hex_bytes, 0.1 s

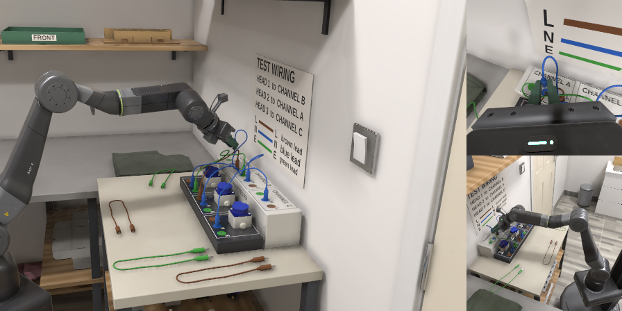R 15 465 1537, 55 65 53, 70 -1 -72, 12. Base. Camera 636, 1 31 95, 100 -4 0

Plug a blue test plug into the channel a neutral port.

7E37F7822800800800FFF800800800
